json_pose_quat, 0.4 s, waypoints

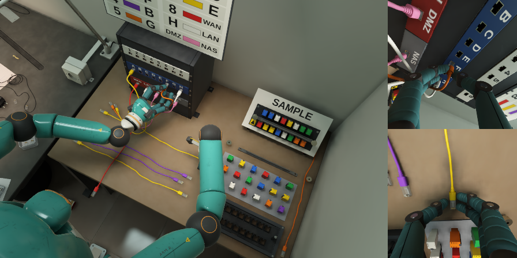R 571 -276 17, 0 0 -100, 100 1 0, 15, tips 0 -16 146, 12 16 147, -12 14 147. L 679 -44 204, 99 -16 0, 8 52 85, 10, tips 0 5 144, 12 -13 143, -12 -32 147. Base. Camera 162 -394 1171, 40 17 -90, 46 -89 3
{"right": {"position": [0.571, -0.276, 0.017], "rotation": [0.001, -0.703, -0.711, 0.000], "gripper": 0.015, "thumb": [0.000, -0.016, 0.146], "index": [0.012, 0.016, 0.147], "middle": [-0.012, 0.014, 0.147]}, "left": {"position": [0.679, -0.044, 0.204], "rotation": [0.646, 0.392, 0.587, 0.292], "gripper": 0.010, "thumb": [0.000, 0.005, 0.144], "index": [0.012, -0.013, 0.143], "middle": [-0.012, -0.032, 0.147]}, "base": [0.000, 0.000, 0.000]}

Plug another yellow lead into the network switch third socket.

{"right": {"position": [0.572, -0.276, 0.016], "rotation": [0.002, -0.703, -0.711, 0.001], "gripper": 0.000, "thumb": [0.000, -0.012, 0.145], "index": [0.012, 0.012, 0.146], "middle": [-0.012, 0.010, 0.146]}, "left": {"position": [0.691, -0.040, 0.205], "rotation": [0.646, 0.391, 0.586, 0.295], "gripper": 0.000, "thumb": [0.000, -0.013, 0.135], "index": [0.012, 0.011, 0.130], "middle": [-0.012, -0.032, 0.146]}}
